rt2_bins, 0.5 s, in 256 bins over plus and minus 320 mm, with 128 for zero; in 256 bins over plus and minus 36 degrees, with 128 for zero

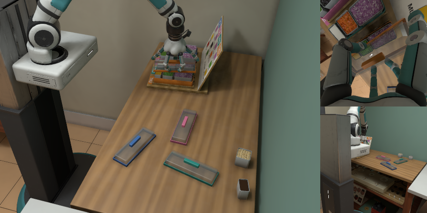R 498 311 136, 0 13 -99, 22 -97 -13, 63, tips 0 -40 146, 103 -33 137, 23 33 146, -23 33 147, -104 -33 137. Base. Camera 810 -951 954, -22 74 -64, 95 30 2

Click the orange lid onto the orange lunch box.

0 125 132 119 129 128 117 177 128 128 128 128 128 128 128 128 128 128 128 128 128 128 128 128 128 128
